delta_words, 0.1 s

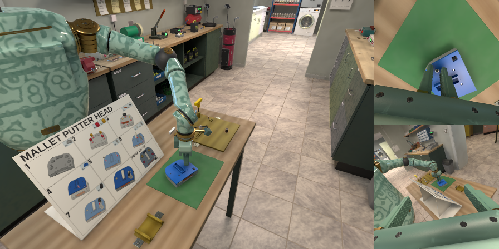R -590 190 276, 86 26 43, 40 14 -90, 110. L -11 588 614, 0 100 0, -3 0 -100, 16. Base. Camera 622, -1 56 83, 100 1 0

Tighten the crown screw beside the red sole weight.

R right 0 L up 1 ccw 26
